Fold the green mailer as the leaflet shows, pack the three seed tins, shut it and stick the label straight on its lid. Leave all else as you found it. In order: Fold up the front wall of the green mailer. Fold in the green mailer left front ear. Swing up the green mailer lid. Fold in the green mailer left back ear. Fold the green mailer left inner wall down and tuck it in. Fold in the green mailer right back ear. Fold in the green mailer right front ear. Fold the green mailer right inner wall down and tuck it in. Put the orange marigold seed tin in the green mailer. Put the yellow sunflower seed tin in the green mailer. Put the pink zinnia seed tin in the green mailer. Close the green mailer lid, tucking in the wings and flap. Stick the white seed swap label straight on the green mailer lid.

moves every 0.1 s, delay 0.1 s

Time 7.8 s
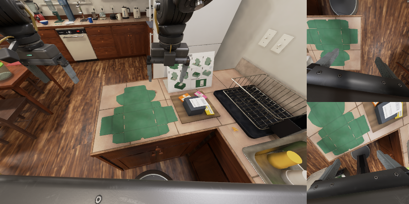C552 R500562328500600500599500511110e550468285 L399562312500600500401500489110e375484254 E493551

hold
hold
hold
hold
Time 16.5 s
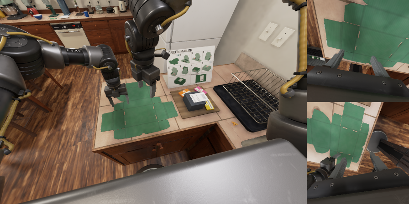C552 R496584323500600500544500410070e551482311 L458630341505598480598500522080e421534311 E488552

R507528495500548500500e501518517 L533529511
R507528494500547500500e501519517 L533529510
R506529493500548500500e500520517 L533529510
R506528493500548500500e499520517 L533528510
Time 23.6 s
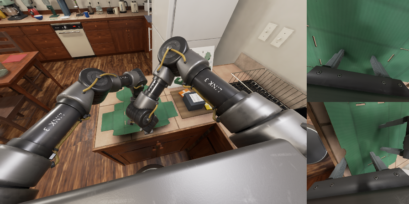C552 R491645320489589544481455587070e521542329 L480658349504598481598500522080e451561313 E488552

R499494508497495509467
R499501509491495511500
R499507511487494512474
R499510511486494511500
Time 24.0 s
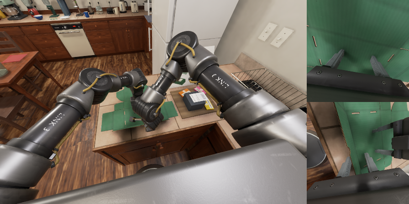C552 R491644321476590536481459589031e542545338 L480658349504598481598500522080e450561313 E488552

R499511509486495510484
R499509503489496510500
R500505500492497509492
hold
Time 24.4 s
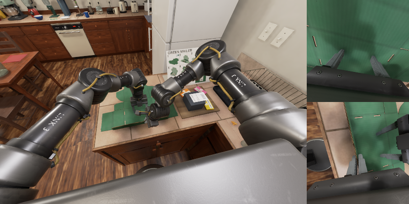C552 R490647322460590518479473594003e564553340 L480658348504598481598500522080e450561313 E488552

R500502501498499503500
hold
R500502501498500501500
hold
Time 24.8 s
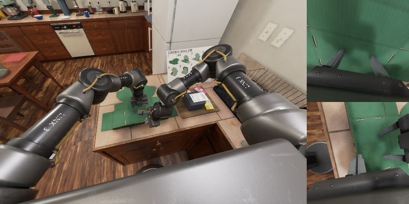C552 R491647322459589517479472594002e566554340 L480658348504598481598500522080e450561313 E488552

hold
L492494505500500494460
L484478512502498489460
L471476523504497486460
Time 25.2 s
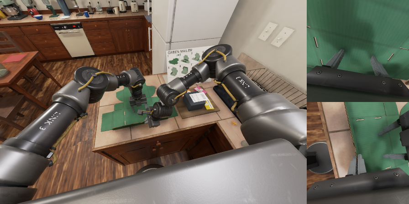C552 R491647321459590516479473594002e566554339 L476652351514598483597490523063e441557313 E488552

L461486526504497485460
L456496529504497485460
L460502529504497486460
L472512526504497486500
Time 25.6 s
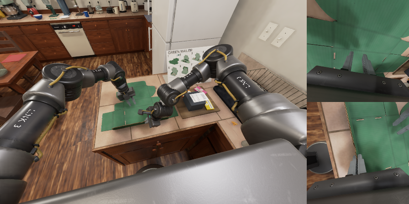C552 R491647321459590516479473594002e567554339 L459651363534593489592470526005e424558312 E488552

L487519520504498486500
R500502500 L496519513504497487500
R500500500 L501513507504497488500
R500493501497500500500 L501508503503498492500
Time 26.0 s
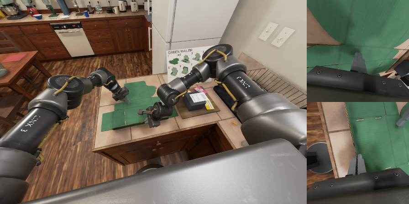C552 R491646321459590516479474594002e567554339 L457657367551586495583452527000e421568310 E488552

R499483503494500499500e503480501
R498472508491500499500e506470500
R497464513489499498500e508465499
R495458521488500498500e509464497 Le499501500
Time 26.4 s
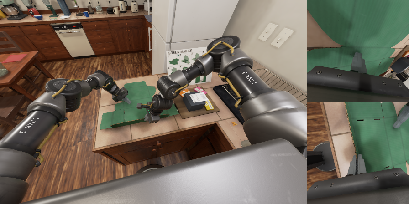C552 R490635325462592504478487597002e569544340 L457658368552585496583450527000e420570310 E488552

R492455529487500498500e507465496
R490458537487500498500e500471495
R488462544488500498500
R487469550489501498500
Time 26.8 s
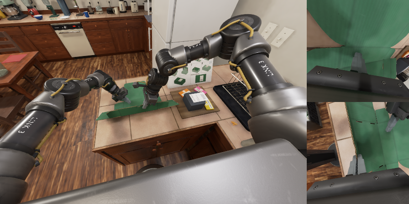C552 R487618337465593486478506597002e569530338 L457657368552585497583451527000e419569310 E488552

R486476553489501498500
R486485552489501498500
R488492545491501498500
R494499519499501500500
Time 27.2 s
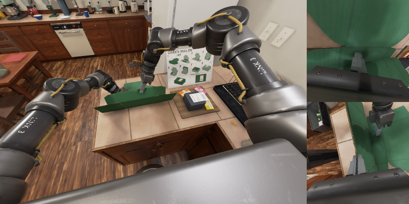C552 R483609357469590469478525594002e553528337 L457657368552585496583451527000e419569310 E488552

R501505489506501502500
R507513465511501503500e542501504
R510520454512501503500e542505503 L501502499
R509529453e530513503 L498489495501500501500
